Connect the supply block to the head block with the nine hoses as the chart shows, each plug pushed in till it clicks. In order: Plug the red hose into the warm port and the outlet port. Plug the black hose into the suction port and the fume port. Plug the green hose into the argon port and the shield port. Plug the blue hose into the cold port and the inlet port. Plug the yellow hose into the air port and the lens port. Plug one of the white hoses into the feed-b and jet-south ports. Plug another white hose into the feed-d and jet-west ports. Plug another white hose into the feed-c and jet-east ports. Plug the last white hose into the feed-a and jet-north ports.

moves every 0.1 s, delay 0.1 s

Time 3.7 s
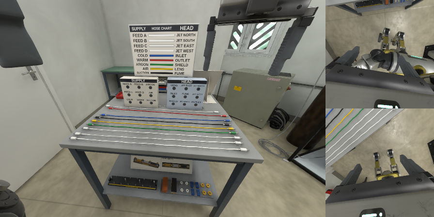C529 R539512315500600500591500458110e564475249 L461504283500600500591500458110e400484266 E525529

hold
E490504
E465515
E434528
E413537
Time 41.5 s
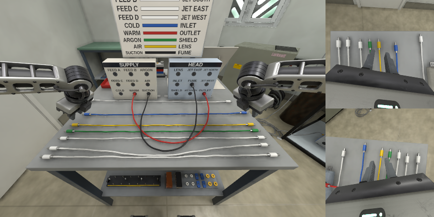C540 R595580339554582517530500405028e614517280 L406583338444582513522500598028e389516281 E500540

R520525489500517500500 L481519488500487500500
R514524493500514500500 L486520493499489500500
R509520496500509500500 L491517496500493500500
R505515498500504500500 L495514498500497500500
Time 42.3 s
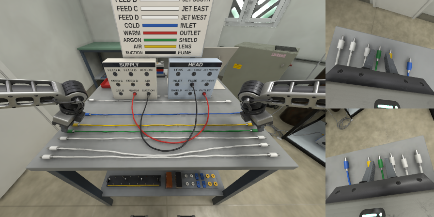C540 R606595333557582501501500400028e615523280 L396595332443582500499500600028e386522280 E500540

hold
R499507500 L499507500
R500514500 L498514500
R500516500 L498516500e501510504
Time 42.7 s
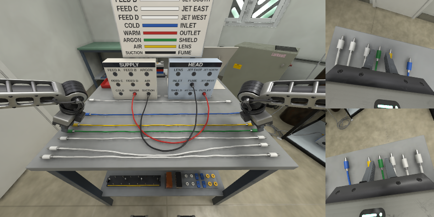C540 R606596334557582501501500400028e615524281 L396596332443582500500500600028e386523280 E500540

R500513500 L500513500e499511501
R500507500 L500508500
R500503500
R500500500
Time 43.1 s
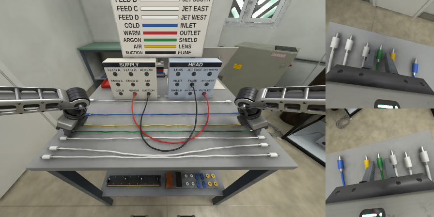C540 R606601334557582501501500400028e615526282 L395601332443582500500500600028e386526281 E500540

R500500500500500500472 L500500500500500500472
hold
hold
hold
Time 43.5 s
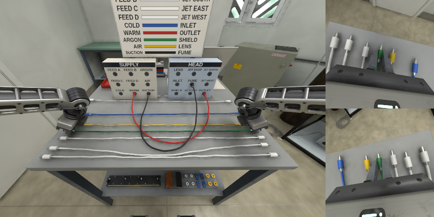C540 R606601334557582501501500400013e614526282 L395601332443582500500500600014e386526281 E500540

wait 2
R500489498 L500490499
R500477494 L500479495
R500470480 L501471485
R500470465e517490471 L501471473
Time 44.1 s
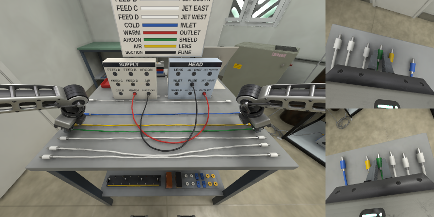C540 R606597332557582501501500400013e616524280 L395597331443582500500500600013e385525279 E500540

R500478453 L500478462
R500485449 L499486454
R499483459 L499486452
R496475478499499500500 L501482458
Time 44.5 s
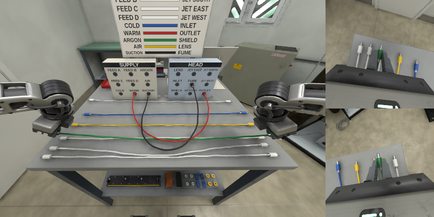C540 R605587315557582501502501400013e624523265 L396588317443582500500500600013e378524267 E500540

R491476509499492500500 L503479480500501501500
R487481536499484499500 L505479503499504501500
R483486551500481499500e485483528 L506481520499508500500
R481489552500480500500e482483528 L508482528500512500500
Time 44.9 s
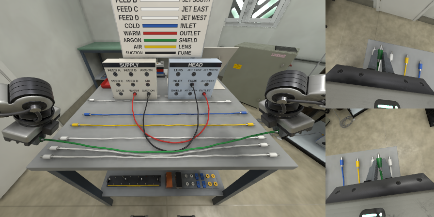C540 R602577316557582507513500401013e624521265 L397579308442582502503500600013e375525260 E500540

R477491550501480501500e481486527 L510481533500515500500e509484515
R472493548501480501500e480489526 L512481538500517500500
R467495546501480500500 L514481540500517500500
R463495542500480500500 L517482540500517500500
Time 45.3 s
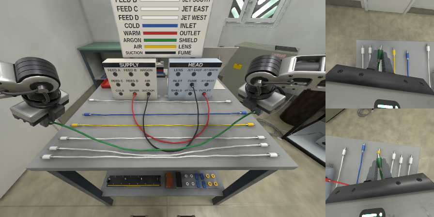C540 R592573338552582523541500409013e615515277 L401571321444582513523500597013e379519266 E500540

R460496539500480500500 L520482538501518500500
R457497536501479501500 L522483536501518500500
R454498533501479501500 L525484535500517500500
R453499530500480500500 L529485534500517500500
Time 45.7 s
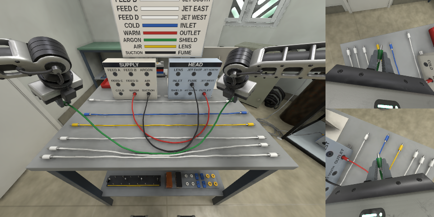C540 R575571355544582537566500424013e605512288 L409564338449582527547500588013e384514274 E500540

R451500527500480500500 L532486533500518500500e518488518
R449500523500480501500 L534487531501518499500e519488517
R448500520501480501500 L537488529501518499500
R448502518501481500500 L538490528500518500500
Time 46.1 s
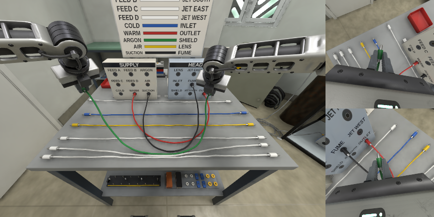C540 R554571366531582548585499447013e594512297 L423558352458582539568500573013e392509282 E500540

R449504516500482500500 L541493528500519500500
R453506514500483501500e475503512 L544494527500520500500
R462508513500485501500 L546496525501520500500
R470510512500487500500 L547499524501519500500
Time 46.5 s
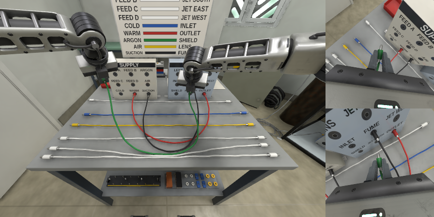C540 R533573373517582555596500471013e582514303 L440554364470582549586500551013e402507290 E500540

R479514510500489500500 L548502522500519499500
R486517509501491501500 L548503521500520499500
R492520510501491501500 L548505522500520500500
R495523511500491500500 L545508523500519500500
